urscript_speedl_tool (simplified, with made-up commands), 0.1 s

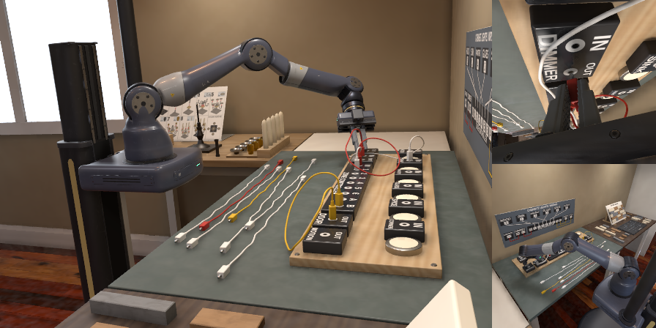R 325 292 1369, -1 73 -68, 100 0 -2, 12. Base. Camera 1187, -2 22 97, 100 7 0

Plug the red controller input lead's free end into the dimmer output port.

speedl(in_tool([0.017, 0.002, 0.020, 0.00, 0.00, 0.00]), a=5)
rq_move(255)
set_base([0.000, 0.000, 0.00])
